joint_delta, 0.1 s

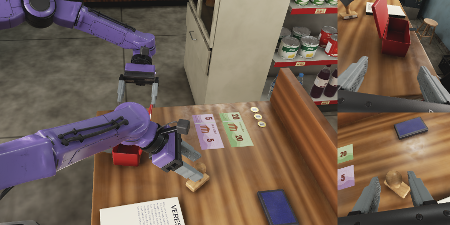R joints 105 15 54 72 46 56 71, 738 -114 72, 73 -10 -67, -14 -99 0, 52. L joints 93 28 47 43 40 -101 96, 610 168 52, -18 -89 -43, -98 20 0, 94. Torso joints 764. Camera 583 -582 689, 13 73 -67, 99 -14 4

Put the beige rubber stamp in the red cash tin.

R469483504444508476486500 L500500500501500500500500
